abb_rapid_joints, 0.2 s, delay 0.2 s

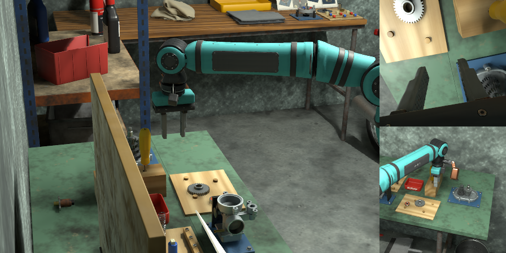R joints 22 12 79 0 88 66, 732 -274 1013, 0 0 -100, 100 4 0, 42. Base. Camera 1032 1326 1730, -19 -90 -39, -98 21 0
MoveAbsJ [22.2,12.4,79.2,-0.1,88.1,65.5], vmax, fine, tool0;
g_MoveTo 41.7;
Set_base [0.0,0.0,0.0];

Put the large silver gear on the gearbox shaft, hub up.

MoveAbsJ [17.3,5.2,93.7,0.0,81.1,70.3], vmax, fine, tool0;
